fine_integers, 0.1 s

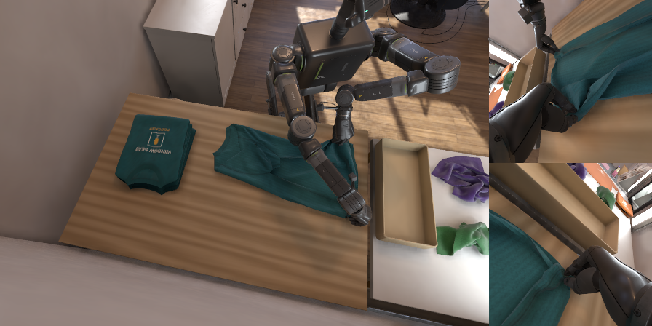R 679 -70 20, -6 -13 -99, 38 91 -14, 0, tips 14 40 124, 22 51 126, 3 49 127, -13 47 121, -27 49 109. L 351 -30 61, -8 6 -99, -99 6 9, 0, tips 15 -38 125, 21 -52 126, 6 -50 125, -13 -47 121, -28 -49 109. Base. Camera 805 -544 1070, -39 8 -92, 22 97 -1
67859,-7011,2008,-6120,-30422,2087,0,1393,4046,12449,2198,5075,12583,293,4900,12676,-1271,4688,12120,-2722,4897,10923,35132,-3040,6133,21377,-22698,-1543,0,1481,-3843,12453,2113,-5151,12601,585,-4962,12536,-1269,-4721,12135,-2752,-4934,10948,0,0,0

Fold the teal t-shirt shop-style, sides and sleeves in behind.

67880,-7024,1981,-6123,-30424,2087,0,2003,7690,10462,1897,2980,11601,526,3630,11971,-1267,4713,12159,-2710,4921,10922,34084,-2879,4788,21553,-22396,-1390,0,1994,-7526,10482,1882,-2838,11496,514,-3952,11994,-1268,-4713,12135,-2754,-5015,10945,-24,-5,6
